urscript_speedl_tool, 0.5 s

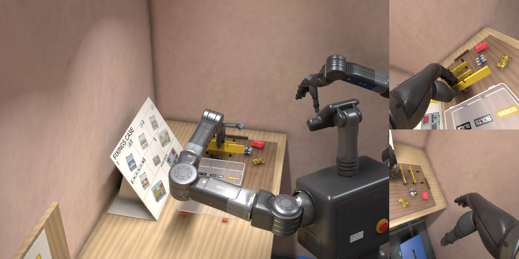R 431 946 1622, 0 100 0, -44 0 90, 96, tips 15 -12 123, 21 106 124, 4 106 125, -13 107 122, -28 104 102. L 88 1113 1582, 0 100 6, -19 6 -98, 0, tips 15 -39 124, 24 -53 125, 6 -54 125, -10 -42 56, -22 -42 51. Camera 1221, -1 55 84, 100 1 0

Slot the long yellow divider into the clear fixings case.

speedl(in_tool([0.002, -0.001, 0.000, 0.00, 0.00, 0.00]), a=5) # right
rq_move(0) # right
set_thumb([0.000, 0.000, 0.000]) # right
set_index([0.000, 0.000, 0.000]) # right
set_middle([0.000, 0.000, 0.000]) # right
set_ring([0.000, 0.000, 0.000]) # right
set_little([0.000, 0.000, 0.000]) # right
speedl(in_tool([0.008, 0.170, 0.013, 0.05, -0.01, -0.01]), a=5) # left
rq_move(254) # left
set_thumb([0.000, 0.000, 0.000]) # left
set_index([0.000, 0.000, 0.000]) # left
set_middle([0.000, 0.000, 0.000]) # left
set_ring([0.000, 0.000, 0.000]) # left
set_little([0.000, 0.000, 0.000]) # left
